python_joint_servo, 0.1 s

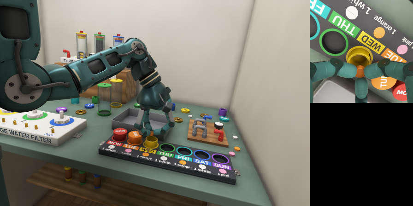R joints 31 -8 119 -31 -85 -130, 294 -196 53, 0 1 -100, -8 100 1, 12, tips 0 -16 137, 12 7 137, -12 7 137. Torso joints 785. Base. Camera -192 -297 317, 93 18 -31, 22 -97 9
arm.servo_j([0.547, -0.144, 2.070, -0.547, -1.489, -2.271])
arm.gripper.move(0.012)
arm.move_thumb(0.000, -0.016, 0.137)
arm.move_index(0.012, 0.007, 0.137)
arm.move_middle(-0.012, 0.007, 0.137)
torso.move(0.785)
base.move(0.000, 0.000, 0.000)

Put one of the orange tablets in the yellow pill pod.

arm.servo_j([0.563, -0.144, 2.018, -0.554, -1.441, -2.244])
arm.gripper.move(0.000)
arm.move_thumb(0.000, -0.010, 0.132)
arm.move_index(0.003, 0.002, 0.130)
arm.move_middle(-0.002, 0.002, 0.130)
